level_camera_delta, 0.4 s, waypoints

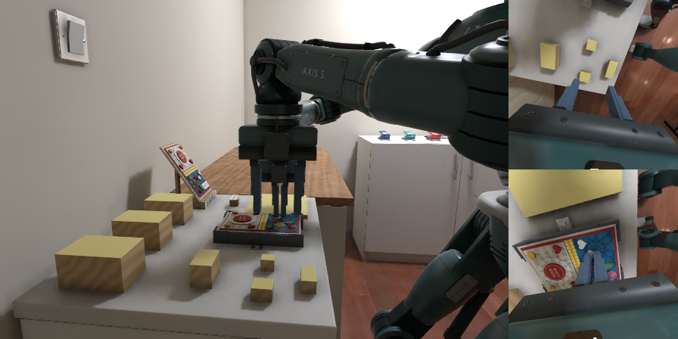R 58 243 739, 1 100 -1, 99 -1 -13, 5. L 35 153 496, 0 100 0, 99 0 -13, 50. Base. Camera 291, 0 19 98, 100 0 0

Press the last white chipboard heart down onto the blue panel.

R500504500500500500502 B500500500
